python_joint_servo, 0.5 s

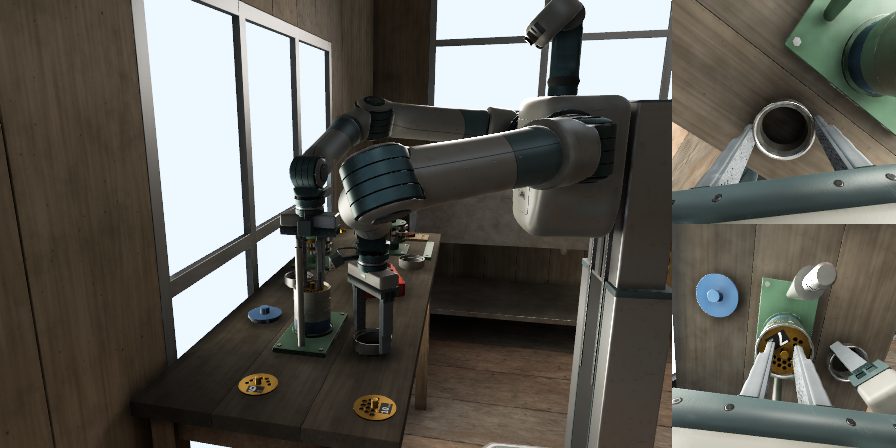R joints 99 -7 -113 74 -75 70 -10, 602 143 927, 0 0 -100, -100 7 0, 28. L joints 88 42 -117 126 -109 68 -51, 456 198 823, 0 0 -100, 65 -76 0, 85. Torso joints 730. Base. Camera 353 1205 1323, 17 -96 -23, -98 -17 -1
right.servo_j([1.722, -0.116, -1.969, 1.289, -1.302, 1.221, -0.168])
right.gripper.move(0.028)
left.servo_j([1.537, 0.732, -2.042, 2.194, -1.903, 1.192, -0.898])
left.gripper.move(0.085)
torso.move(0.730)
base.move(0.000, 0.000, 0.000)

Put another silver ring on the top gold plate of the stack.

right.servo_j([1.773, -0.080, -1.932, 1.290, -1.266, 1.275, -0.208])
left.servo_j([1.632, 0.738, -1.983, 2.228, -1.772, 1.250, -0.918])
left.gripper.move(0.074)
